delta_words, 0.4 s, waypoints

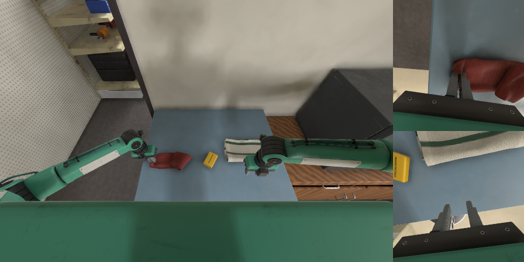R 245 620 222, -1 100 1, 100 1 -1, 34. L -240 734 330, 19 98 -1, 98 -19 2, 5. Base. Head 0 54. Camera 1569, 0 81 58, 100 0 0

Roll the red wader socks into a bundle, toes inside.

R right 0 L right 13 up 21 tipleft 4 open 1 B500500500
